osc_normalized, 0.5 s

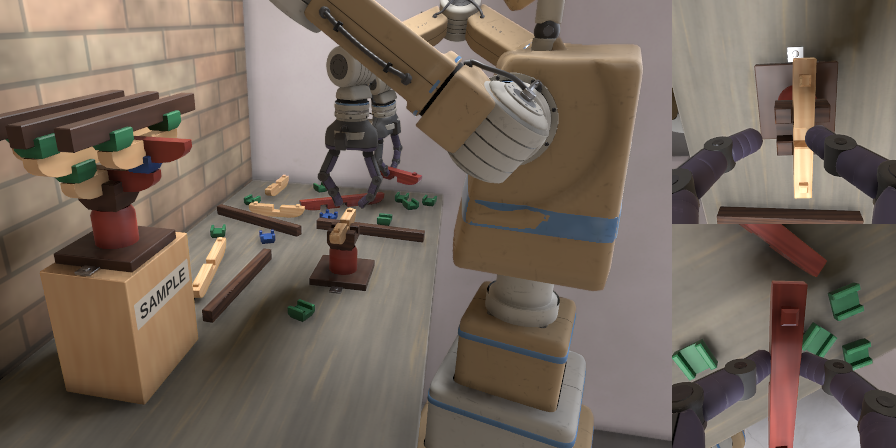R 401 -311 119, -5 -20 -98, -21 -95 21, 12, tips 0 -14 146, 0 14 146. L 313 89 172, 0 0 -100, 96 26 0, 28, tips 0 22 146, 0 -22 146. Base. Camera -89 902 487, 44 -82 -37, -88 -47 1

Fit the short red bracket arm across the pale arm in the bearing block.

[-0.233, 0.329, 0.094, -0.005, 0.000, -0.546, 0.99, 0.000, 0.000, 0.000, 0.000, 0.000, 0.000, 0.000, 0.000, 0.000, 0.000, 0.000, 0.000, 0.56, 0.000, 0.000, 0.000, 0.000, 0.000, 0.000, 0.000, 0.000, 0.000]
